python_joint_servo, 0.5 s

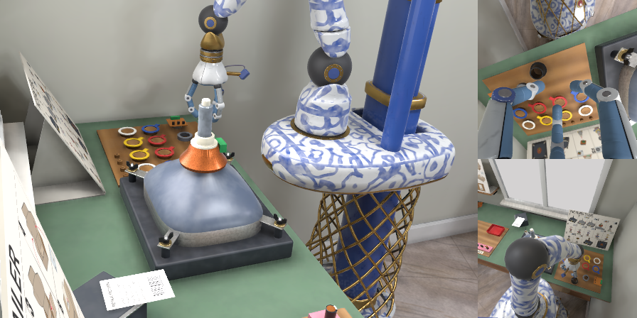R joints 19 8 -10 136 3 36 -72, 328 -143 134, 0 1 -100, 76 65 1, 47, tips 0 -31 146, 27 16 147, -27 15 147. Torso joints 495. Base. Camera 819 1152 711, -37 -81 -46, -92 38 8
arm.servo_j([0.336, 0.147, -0.171, 2.367, 0.055, 0.636, -1.253])
arm.gripper.move(0.047)
arm.move_thumb(0.000, -0.031, 0.146)
arm.move_index(0.027, 0.016, 0.147)
arm.move_middle(-0.027, 0.015, 0.147)
torso.move(0.495)
base.move(0.000, 0.000, 0.000)

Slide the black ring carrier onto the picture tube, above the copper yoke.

arm.servo_j([0.531, 0.388, -0.154, 2.379, 0.158, 0.383, -1.522])
arm.move_thumb(0.000, -0.032, 0.146)
arm.move_middle(-0.028, 0.015, 0.147)
